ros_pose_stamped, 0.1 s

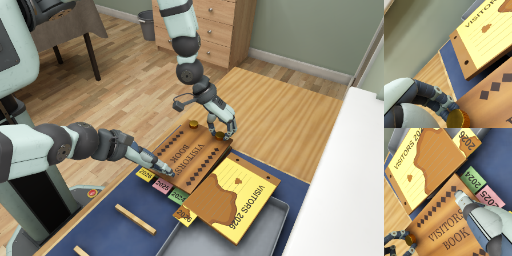R 432 180 145, 21 98 -3, 33 -10 -94, 25, tips 46 87 62, 22 121 81, 4 129 86, -14 118 86. L 489 342 69, 1 -1 -100, -98 -20 0, 20, tips 13 -24 104, 20 -58 106, 5 -56 105, -8 -36 47. Base. Camera 717 -154 595, -40 61 -68, 84 55 1
right_pose: {position: {x: 0.4322, y: 0.1799, z: 0.1454}, orientation: {x: -0.717, y: -0.048, z: -0.192, w: 0.668}}
right_gripper: {position: 0.0254}
right_thumb: {thumb_x: 0.0465, thumb_y: 0.0871, thumb_z: 0.0620}
right_index: {index_x: 0.0221, index_y: 0.1214, index_z: 0.0807}
right_middle: {middle_x: 0.0037, middle_y: 0.1288, middle_z: 0.0861}
right_ring: {ring_x: -0.0144, ring_y: 0.1184, ring_z: 0.0861}
left_pose: {position: {x: 0.4888, y: 0.3424, z: 0.0687}, orientation: {x: 0.776, y: -0.631, z: 0.005, w: 0.001}}
left_gripper: {position: 0.0203}
left_thumb: {thumb_x: 0.0132, thumb_y: -0.0237, thumb_z: 0.1042}
left_index: {index_x: 0.0201, index_y: -0.0575, index_z: 0.1056}
left_middle: {middle_x: 0.0048, middle_y: -0.0557, middle_z: 0.1052}
left_ring: {ring_x: -0.0084, ring_y: -0.0360, ring_z: 0.0467}
base: {forward: 0.0000, left: 0.0000, turn_left: 0.000}

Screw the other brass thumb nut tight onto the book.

right_pose: {position: {x: 0.4315, y: 0.1794, z: 0.1413}, orientation: {x: -0.718, y: -0.046, z: -0.189, w: 0.669}}
right_gripper: {position: 0.0280}
right_thumb: {thumb_x: 0.0466, thumb_y: 0.0871, thumb_z: 0.0620}
right_index: {index_x: 0.0222, index_y: 0.1225, index_z: 0.0799}
right_middle: {middle_x: -0.0002, middle_y: 0.1346, middle_z: 0.0781}
right_ring: {ring_x: -0.0146, ring_y: 0.1213, ring_z: 0.0820}
left_pose: {position: {x: 0.4880, y: 0.3437, z: 0.0676}, orientation: {x: 0.776, y: -0.631, z: 0.003, w: 0.003}}
left_gripper: {position: 0.0053}
left_thumb: {thumb_x: 0.0132, thumb_y: -0.0297, thumb_z: 0.1032}
left_index: {index_x: 0.0191, index_y: -0.0525, index_z: 0.1046}
left_middle: {middle_x: 0.0048, middle_y: -0.0527, middle_z: 0.1042}
left_ring: {ring_x: -0.0083, ring_y: -0.0361, ring_z: 0.0466}
